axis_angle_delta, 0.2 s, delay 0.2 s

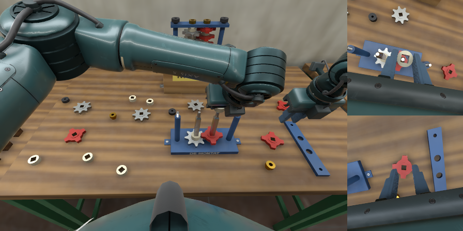R 449 -360 112, 26 -1 -97, -1 -100 0, 28. L 444 -135 174, 57 0 -82, 1 -100 1, 29. Base. Camera 110 -2 480, 70 -1 -72, -2 -100 0

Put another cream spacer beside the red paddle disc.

right position: 0.0 0.0 0.0; rotation: -0.11 0.97 -0.23 0.1
left position: -0.1 0.1 -1.5; rotation: -0.01 0.00 -1.00 0.5; gripper: 0.0
base: 0.0 0.0 0.0
